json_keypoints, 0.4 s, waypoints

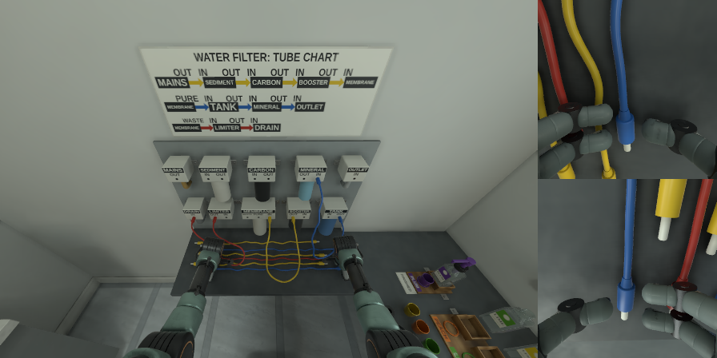R 491 -328 14, 7 -21 -98, 99 11 5, 22, tips 0 -20 130, 12 19 130, -12 19 131. L 486 254 7, 7 20 -98, -99 10 -5, 22, tips 0 20 129, 12 -19 131, -12 -19 130. Base. Head 0 41. Camera 139 0 861, 75 0 -66, 0 -100 0
{"right": {"points": [482.7, -302.4, 131.1, 470.2, -329.8, 13.0, 511.9, -325.3, 15.0], "thumb": [0.0, -20.0, 129.6], "index": [11.5, 19.4, 130.4], "middle": [-11.5, 18.9, 130.9]}, "left": {"points": [477.9, 229.4, 123.9, 464.9, 256.1, 5.8, 506.9, 251.8, 7.7], "thumb": [0.0, 19.9, 129.5], "index": [11.5, -19.5, 130.9], "middle": [-11.5, -19.4, 130.5]}, "base": [0.0, 0.0, 0.000], "head": [0.001, 0.714]}

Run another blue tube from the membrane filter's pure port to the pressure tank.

{"right": {"points": [478.3, -295.5, 122.1, 465.9, -322.9, 4.0, 507.3, -318.4, 6.0], "thumb": [0.0, -19.6, 129.8], "index": [11.5, 19.5, 131.1], "middle": [-11.5, 19.6, 131.1]}, "left": {"points": [463.4, 226.6, 118.8, 450.6, 254.1, 0.8, 492.6, 249.8, 2.8], "thumb": [0.0, 20.5, 128.9], "index": [11.5, -20.1, 130.2], "middle": [-11.5, -19.7, 130.4]}, "base": [-0.1, -0.1, 0.000], "head": [0.001, 0.716]}
